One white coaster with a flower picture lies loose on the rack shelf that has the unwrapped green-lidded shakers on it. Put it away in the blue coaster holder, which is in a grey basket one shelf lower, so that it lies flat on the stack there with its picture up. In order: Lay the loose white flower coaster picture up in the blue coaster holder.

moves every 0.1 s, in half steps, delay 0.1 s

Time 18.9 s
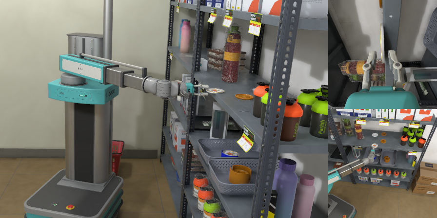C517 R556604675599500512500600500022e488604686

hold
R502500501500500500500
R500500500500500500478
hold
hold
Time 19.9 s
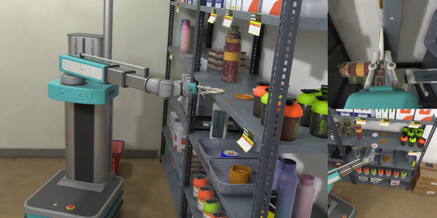C517 R558604676599500511500600500005e491604686

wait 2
R488492501500500496500
R476486504502498492500
R454484509502494492500
R436488509501492494500
R426492511500492496500
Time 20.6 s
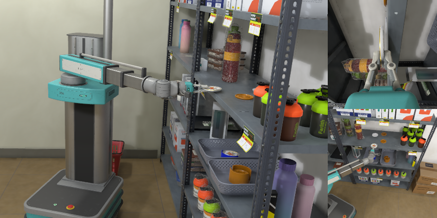C517 R551601677599495514505600501005e483604686

R430496515501492498500
R447500512500494500500
R465500508500496500500
R483500503
hold
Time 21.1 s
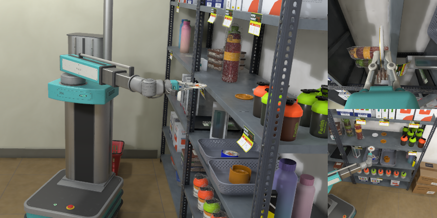C517 R537601679598494519506600501005e472604687

R500500500
hold
hold
R500506500e501506498
R500518500e501518498
R500530500e501530498
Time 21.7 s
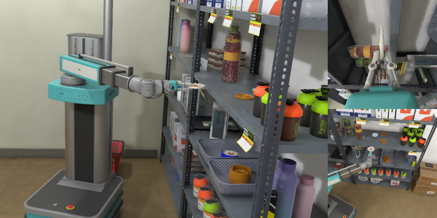C517 R536602680598494519506600501005e471604687

R500540500e501538498
R500550500e501544498
R500558500e501546498
R500556500e501544498
R500552500e501544498
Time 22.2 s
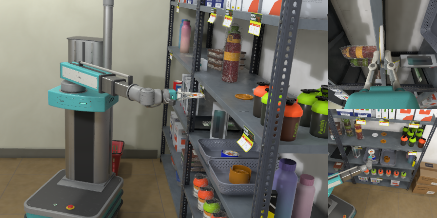C517 R536614679598495519504600501005e471615688

R500552500e501544498
R500550500e501544498
R500548500e501544498
R500550500e501544498
R500550500e501544498
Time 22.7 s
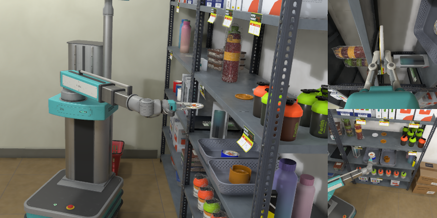C517 R536628679598496519504600501005e471630687

R500550500e501544498
R500550500e501544498
R500550500e500544500
R500548500e500544500
R500542500e500544500
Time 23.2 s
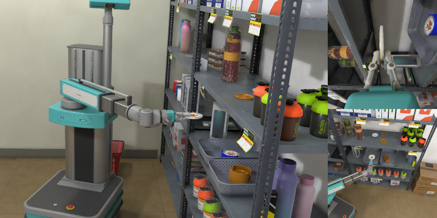C517 R536640679598495519505600501005e471642687

R500532500e501540498
R500520500e500524500
hold
hold
R507506503499500506500
